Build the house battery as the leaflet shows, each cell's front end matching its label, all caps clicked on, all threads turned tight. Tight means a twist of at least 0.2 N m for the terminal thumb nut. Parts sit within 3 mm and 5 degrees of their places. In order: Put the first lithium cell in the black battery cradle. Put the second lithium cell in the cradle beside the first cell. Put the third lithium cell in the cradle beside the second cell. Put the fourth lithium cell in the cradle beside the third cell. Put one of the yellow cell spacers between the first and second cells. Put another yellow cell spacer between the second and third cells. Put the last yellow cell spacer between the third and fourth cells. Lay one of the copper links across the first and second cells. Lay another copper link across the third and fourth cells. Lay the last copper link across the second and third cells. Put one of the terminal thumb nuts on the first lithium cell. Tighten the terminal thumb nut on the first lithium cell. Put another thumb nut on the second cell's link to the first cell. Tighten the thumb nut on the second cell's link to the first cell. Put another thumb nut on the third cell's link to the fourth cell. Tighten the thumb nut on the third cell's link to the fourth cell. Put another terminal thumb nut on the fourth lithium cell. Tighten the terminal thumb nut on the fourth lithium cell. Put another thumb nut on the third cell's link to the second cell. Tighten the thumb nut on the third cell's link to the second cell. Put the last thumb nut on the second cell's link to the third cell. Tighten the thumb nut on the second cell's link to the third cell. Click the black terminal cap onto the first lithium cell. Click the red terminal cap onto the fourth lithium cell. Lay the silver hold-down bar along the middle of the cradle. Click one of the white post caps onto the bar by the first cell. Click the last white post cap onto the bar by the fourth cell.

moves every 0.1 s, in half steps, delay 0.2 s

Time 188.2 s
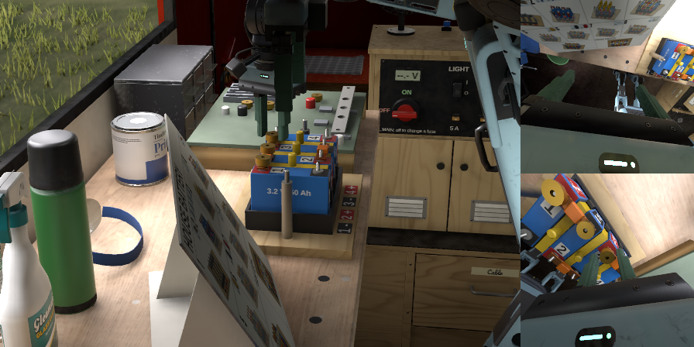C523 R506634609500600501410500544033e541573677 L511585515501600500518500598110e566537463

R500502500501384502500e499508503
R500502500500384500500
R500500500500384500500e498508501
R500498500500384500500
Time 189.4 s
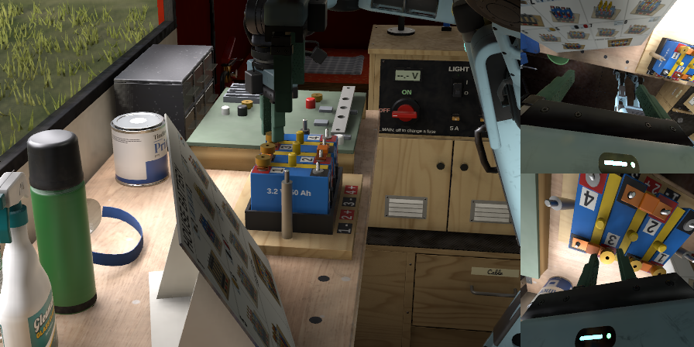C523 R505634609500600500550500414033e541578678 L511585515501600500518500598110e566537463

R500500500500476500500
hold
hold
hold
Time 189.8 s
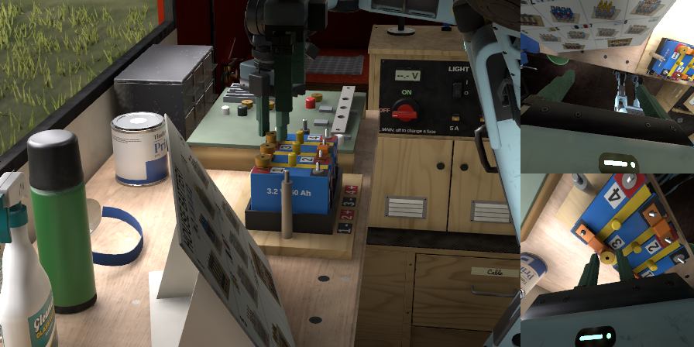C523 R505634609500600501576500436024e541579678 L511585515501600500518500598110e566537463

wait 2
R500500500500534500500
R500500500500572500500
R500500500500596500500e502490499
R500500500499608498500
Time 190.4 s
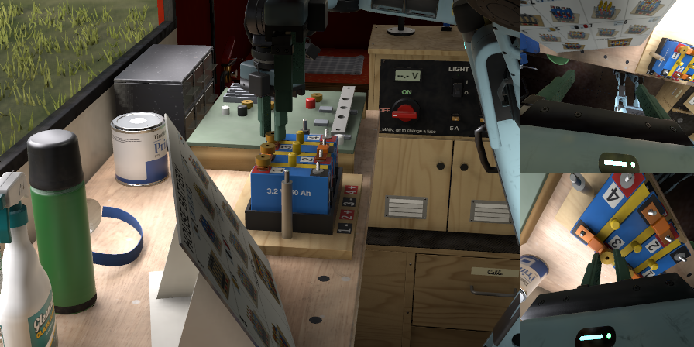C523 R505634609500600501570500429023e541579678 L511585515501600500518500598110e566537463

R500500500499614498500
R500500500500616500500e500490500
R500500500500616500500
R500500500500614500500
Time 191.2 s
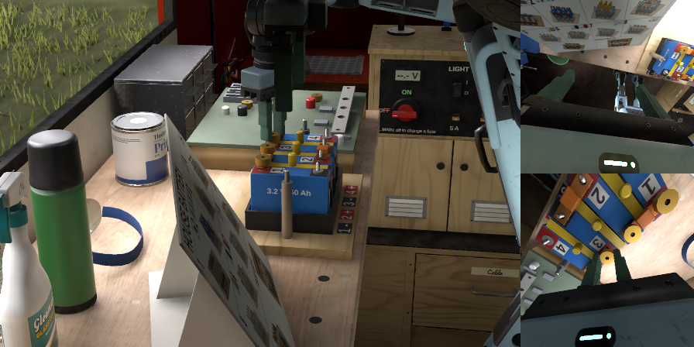C523 R505634609500600501425500434023e541576678 L511585515500600500518500598110e566537463

R500498500499614498500
R500498500499616498500e501486497
R500498500499618498500
R500498500499620498500
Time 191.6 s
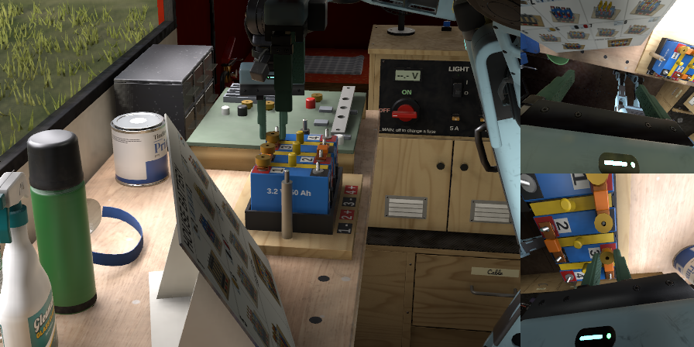C523 R505634609500600501401500513023e541574677 L511585515501600500518500598110e566537463

R500498500499620498500e501488497
R500498500499622498500
R502498499499622498500e503482496
R502498499499620498500
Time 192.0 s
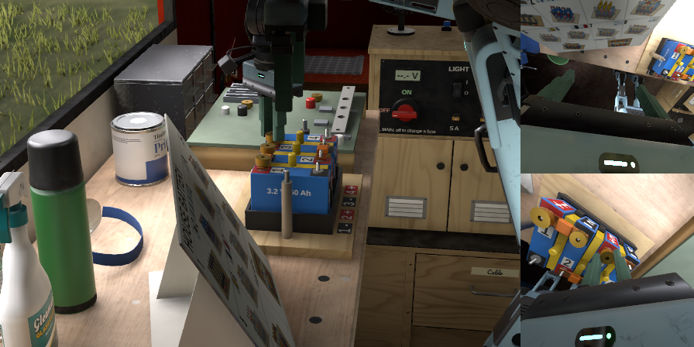C523 R505634609500600501447499585023e541571677 L511585516501600500518500598110e566537463

R502498499499614498500
R502498499499600498500e503484496
R502498499499576498500
R502498499500548500500
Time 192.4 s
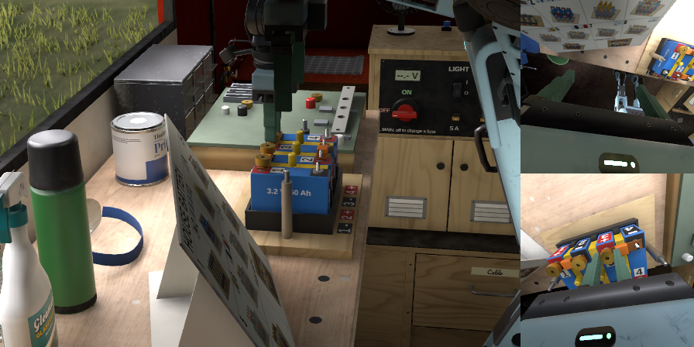C523 R505634609500600501531499595023e542568676 L510585516501600500518500598110e566537463

R500498500500526500510
hold
hold
hold
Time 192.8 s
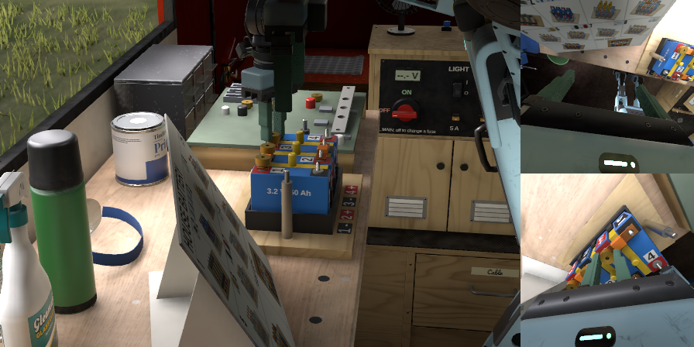C523 R505634609500600501566499575026e542566676 L510585516501600500518500598110e566537463

R500500500500478500500
R500500500500432500500
R500502500500396500500e497514504
R500502500500382500500
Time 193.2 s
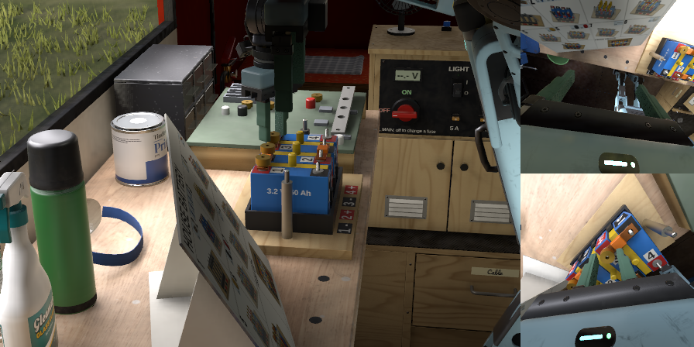C523 R505634609500600501562500578033e542567676 L511585515501600500518500598110e566537463

R500500500500378500500e499510503
R500500500500380500500
R500500500501378502500
R501502502501378502500e497516504
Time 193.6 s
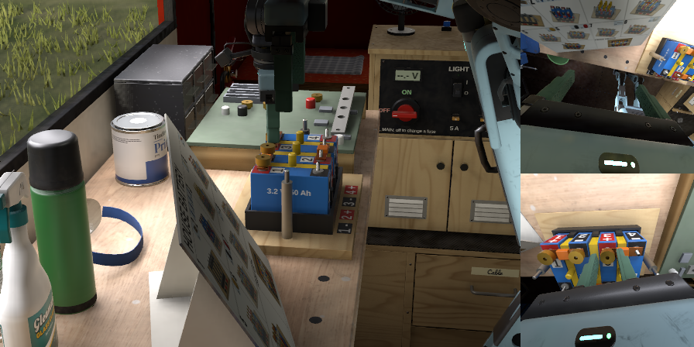C523 R505634609500600500485500599033e542570677 L511585515501600500518500598110e566537463

R498498501500380500500
R500500500500382500500e499510503
R500500500500384500500
R500500500501384502500e501506502
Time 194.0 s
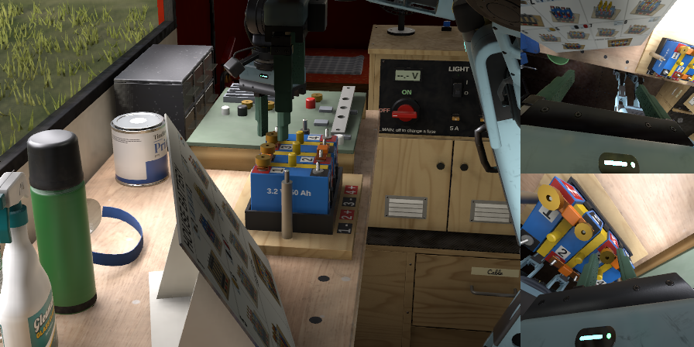C523 R505634609500600501414500550033e541573677 L511585515501600500518500598110e566537463

R500502500500384500500
R500500500498384501500e499506503
R500502500500386500500
R500500500501384502500
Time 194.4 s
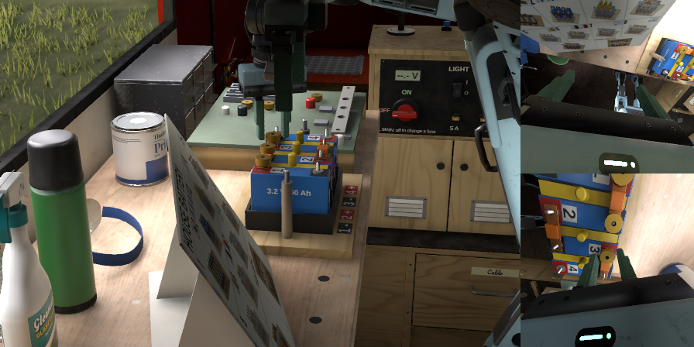C523 R505634609500600501406501467033e541575677 L511585515500600500518500598110e566536463

R500498500499384503500e500506500
R500500500500384500500
R500500500500384500500e500504500
R500504500500384500500
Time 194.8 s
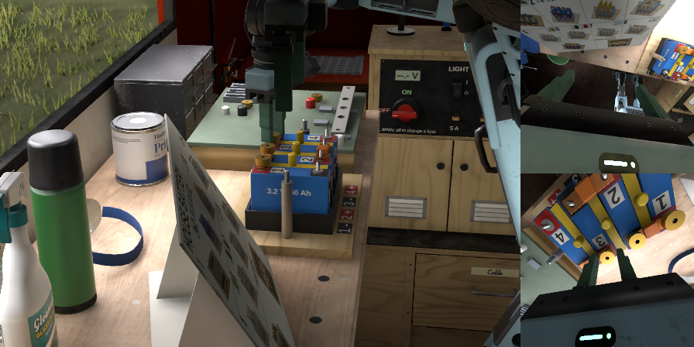C523 R506634609500600501463501407033e541577678 L511585515500600500518500598110e566537463

R498500501498386501500
R500500500500400500500e501502502
R500500500501418502467
R500500500501452502500
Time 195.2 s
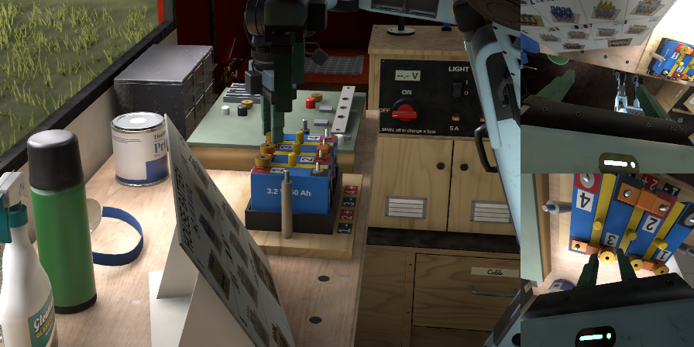C523 R505634609500600500545500411033e541579678 L511585515501600500518500598110e566537463

R500500500500482500500
hold
hold
R500500500500500500500
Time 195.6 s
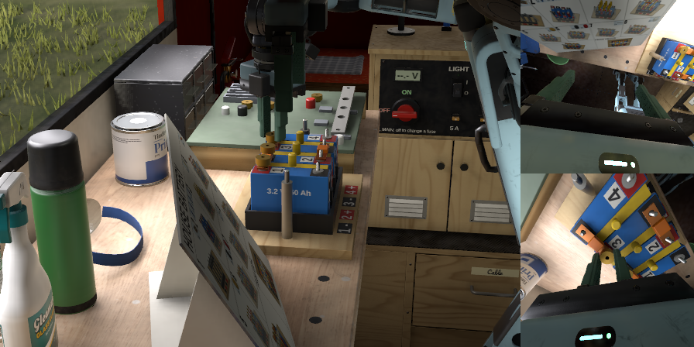C523 R505634609500600501576501435023e541579678 L511585515501600500518500598110e566537463

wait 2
R500500500500534500500
R500500500499572498500
R500500500499596498500e501492502
R500500500500608500500
R500500500500616500500
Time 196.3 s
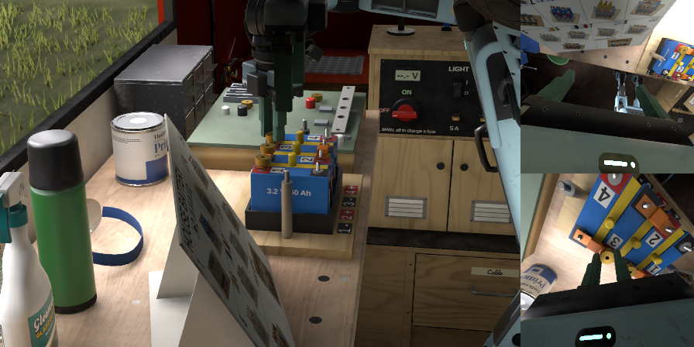C523 R505634609500600501557501418023e541579678 L511585515501600500518500598110e566537463

R500500500500614500500e503492501
R500500500500614500500
R500500500499616498500e502488499
R500500500499616498500
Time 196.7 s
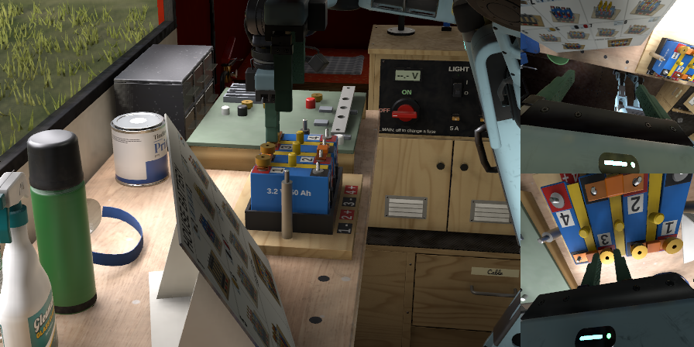C523 R505634609500600501479501402023e541577678 L511585516501600500518500598110e566537463

R500500500500616500500
R500500500500616500500e500490500
R500500500499616498500
R500500500499616498500
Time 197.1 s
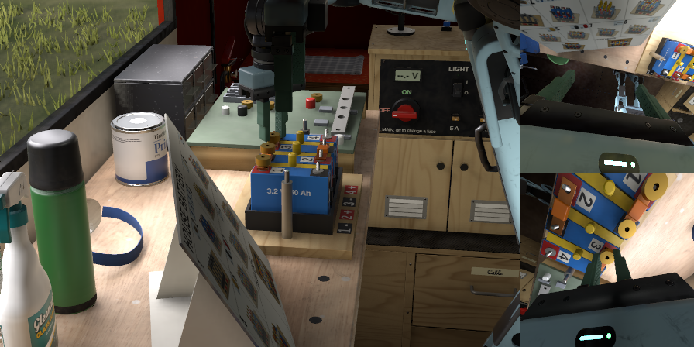C523 R505634609500600501413500452023e541576678 L511585516501600500518500598110e566536463

R500500500499616498500e501488497
R500500500499616498500
R500500500499616498500
R500500500499616498500e501490497
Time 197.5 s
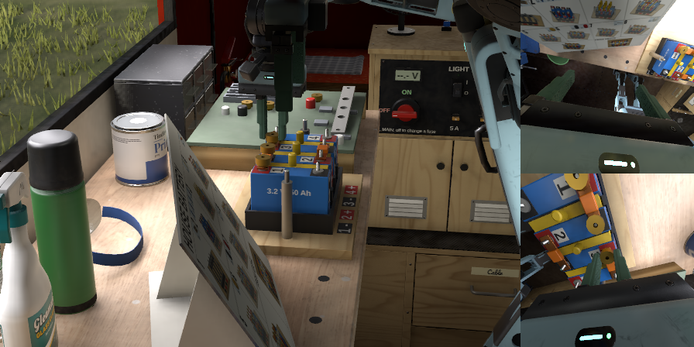C523 R505634609500600500406500534023e541573677 L511585516500600500518500598110e566537463

R500500500499618498500
R500500500499620498500e503484496
R500500500499622498500
R500500500499616498500
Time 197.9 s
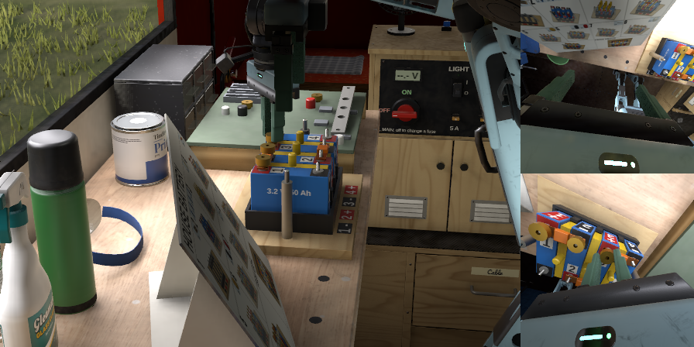C523 R505634609500600501465499594023e541571677 L511585515501600500518500598110e566537463

R500500500499600498500e502484495
R500500500500578500500
R500500500500552500500
R500498500500528500510
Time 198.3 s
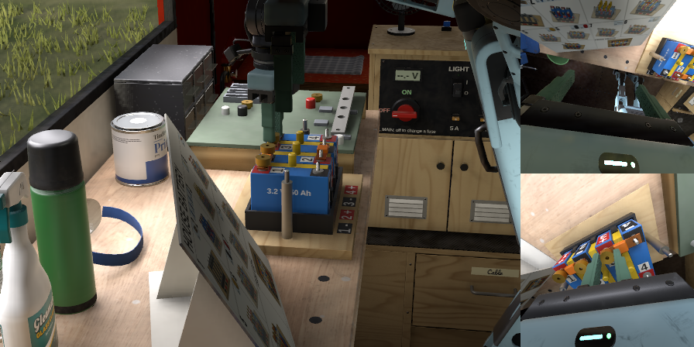C523 R505634609500600501546499589023e542568676 L511585516501600500518500598110e566537463

hold
R500500500500502500500
hold
R500500500500482500500
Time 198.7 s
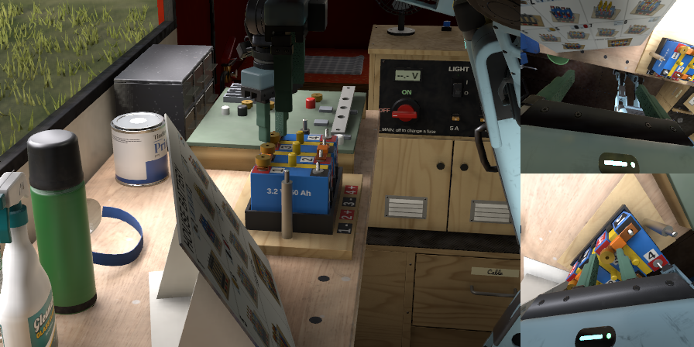C523 R505634609500600501567500575033e542567676 L511585516501600500518500598110e566537463

R500500500500436500500
R500500500500398500500
R500500500500382500500e497516504
R500500500500380500500
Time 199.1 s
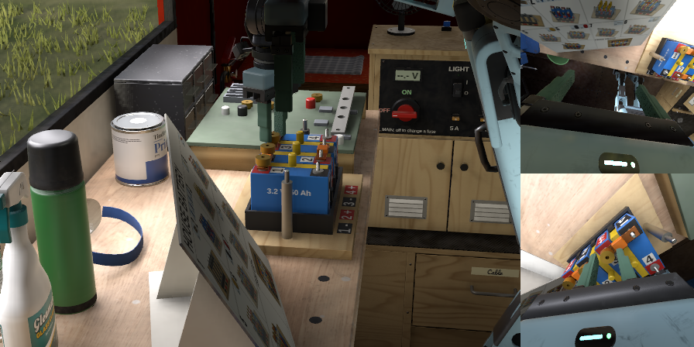C523 R505634609500600501550500586033e542568676 L511585515501600500518500598110e566537463

R500500500501380502500e498510501
R500502500501378502500
R500500500500380500500e498508501
R500500500500384500500
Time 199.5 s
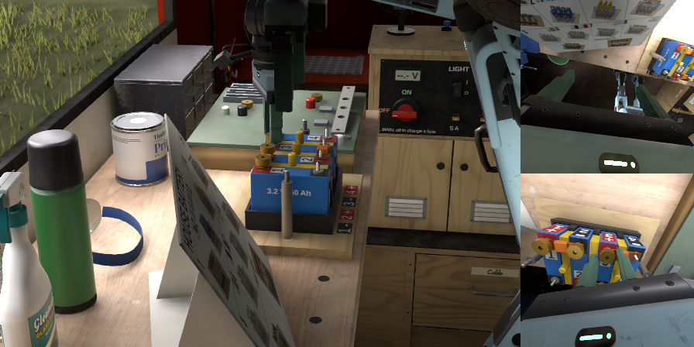C523 R505634609500600501466499594033e541571677 L511585515501600500518500598110e566537463

R500500500500384500500
R500500500500386500500e501508502
R500502500500384500500
R500500500499384503500
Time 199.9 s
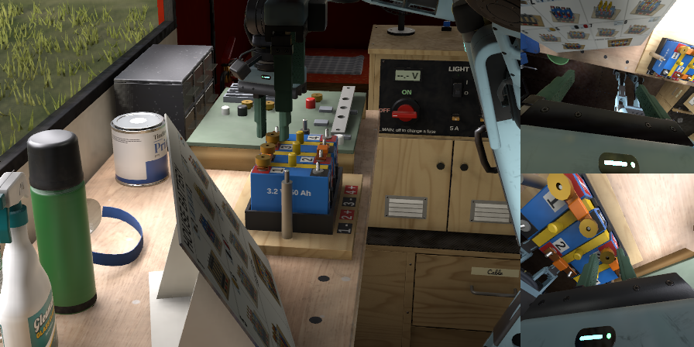C523 R505634609500600501406500534033e541574677 L511585515501600500518500598110e566537463

R500504500501384502500e499508503
R498498501501386502500
R500500500500384500500
R500500500500384500500e501504502
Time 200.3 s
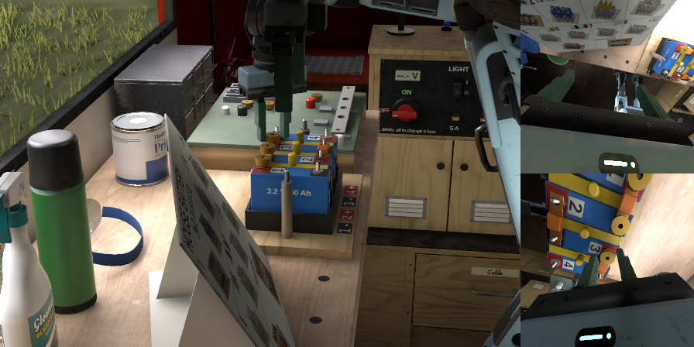C523 R505635609500600501413500451033e541576678 L511585516501600500518500598110e566537463

R500500500500384500500
R500498500500384500500
R500502500500386500500e499508503
R498500501499384503500
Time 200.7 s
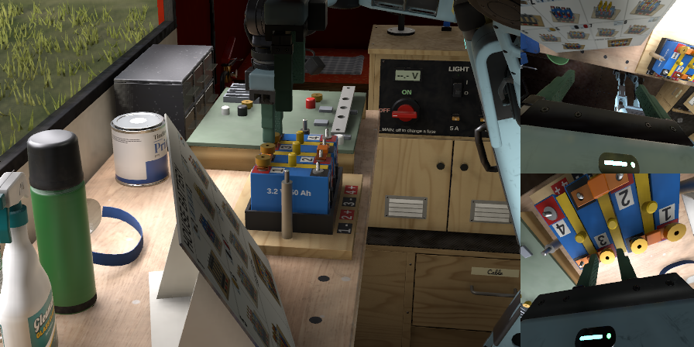C523 R505634609500600501480501402033e541577677 L511585516500600500518500598110e566536463

R500500500498396501500
R500500500500414500467e500502500
R500502500500444500500
R500500500500476500500
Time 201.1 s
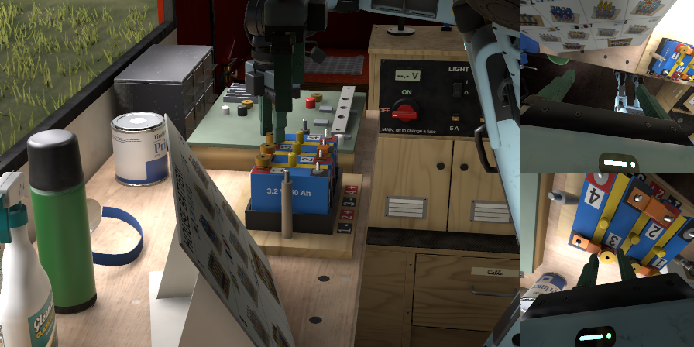C523 R505634609500600500558500418033e541579678 L511585515501600500518500598110e566537463

R500500500500494500500
hold
hold
R500500500500522500500
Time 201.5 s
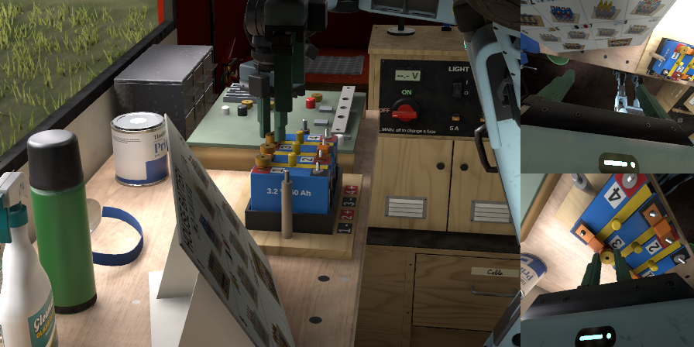C523 R505635609500600501576500436023e541579678 L511585515501600500518500598110e566537463

R500500500500546500500
R500500500500568500500
R500500500500586500500e502492499
R500500500500602500500
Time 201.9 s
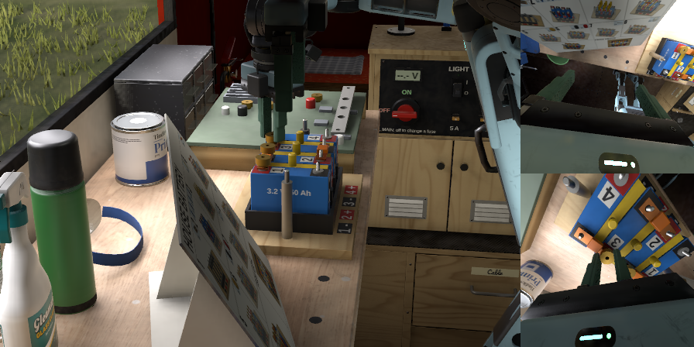C523 R505635609500600501565500424023e541579678 L511585515501600500518500598110e566537463

R500500500499610498500
R500500500499614498500e500490500
R500500500499614498500
R500500500500616500500
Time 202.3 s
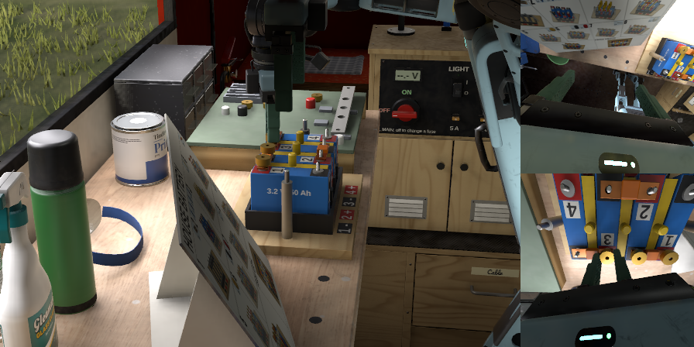C523 R505635609500600501499501400023e541578678 L511585515501600500518500598110e566536463

R500500500500616500500e500494500
R500500500499616498500
R500500500499616498500e501488497
R500500500499616498500
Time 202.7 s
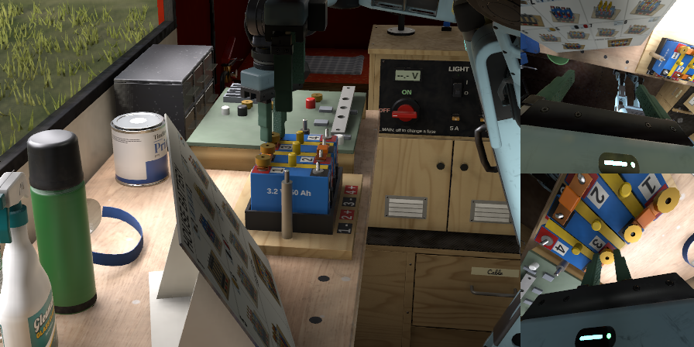C523 R505635609500600501425500434023e541576678 L511585516501600500518500598110e566537463

R500500500499616498500
R500500500501616497500e501488497
R500500500501616497500
R500500500499618498500
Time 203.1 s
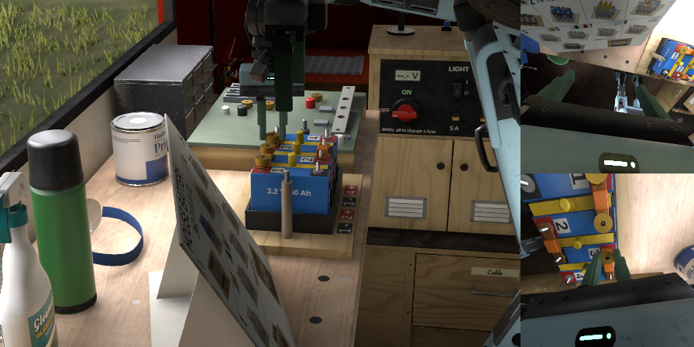C523 R505635609500600500401500514023e541575678 L511585516501600500518500598110e566537463

R500500500500618500500e501486497
R500498500499620498500
R500498500499622498500
R500498500499622498500e503484496
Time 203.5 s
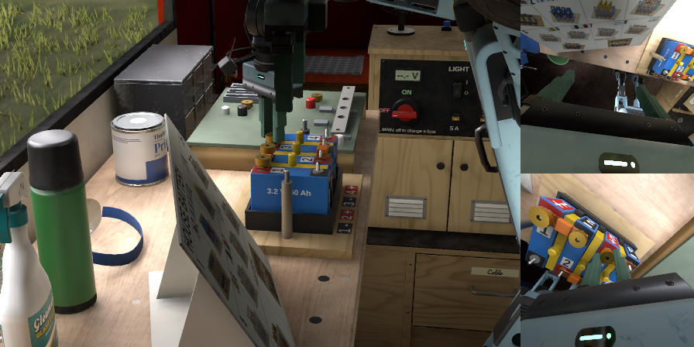C523 R505635609500600501446499584023e541572677 L511585516501600500518500598110e566537463

R500498500500622500500
R500498500500612500500
R500498500500590500500
R500498500499568498500e501490497
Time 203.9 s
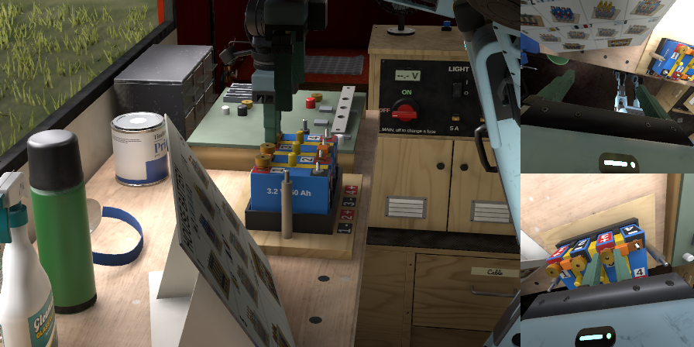C523 R505635609500600501533499594023e542569676 L511585515500600500518500598110e566537463

R502498499499550498500
R500498500500532500500
R500498500500516500500
hold
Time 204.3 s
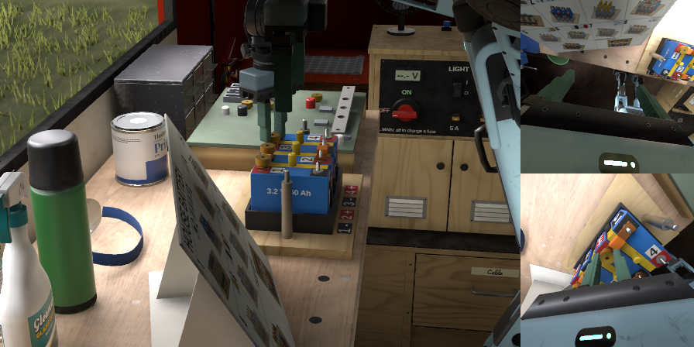C523 R505635609500600500576499565023e542567676 L511585515501600500518500598110e566537463

hold
hold
hold
hold
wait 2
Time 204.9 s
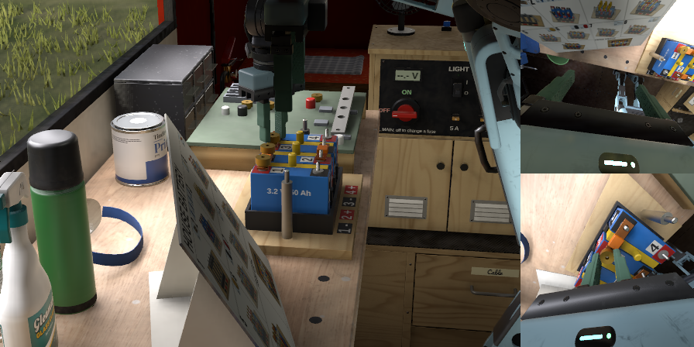C523 R505635609500600500580499560023e542567676 L511585515501600500518500598110e566537463

R500496500500502500510
hold
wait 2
R500496500
R501486502
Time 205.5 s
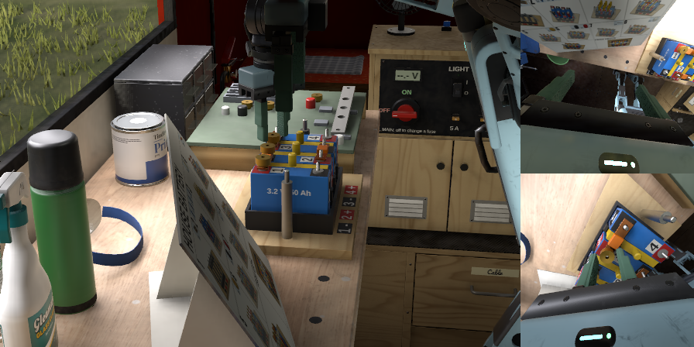C523 R505634609500600500580500559033e542567676 L511585515501600500518500598110e566537463

R502470504
R502458512500498500500
R501458527500490500500
R500474546500478500500e519488535
